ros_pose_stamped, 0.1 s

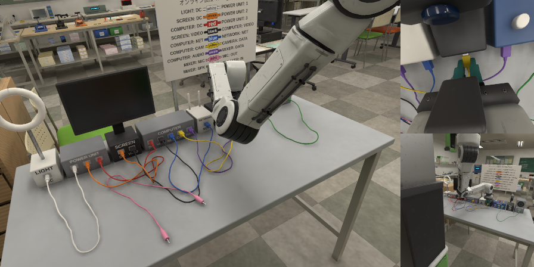R 826 -63 849, 22 0 -98, -1 -100 0, 16. Base. Camera 38 461 1371, 76 -37 -53, -48 -88 -7
pose: {position: {x: 0.8260, y: -0.0633, z: 0.8491}, orientation: {x: 0.994, y: -0.005, z: 0.110, w: 0.001}}
gripper: {position: 0.0160}
base: {forward: 0.0000, left: 0.0000, turn_left: 0.000}

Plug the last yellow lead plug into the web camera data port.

pose: {position: {x: 0.8312, y: -0.0634, z: 0.8487}, orientation: {x: 0.994, y: -0.005, z: 0.110, w: 0.001}}
gripper: {position: 0.0000}
base: {forward: 0.0001, left: 0.0000, turn_left: 0.000}
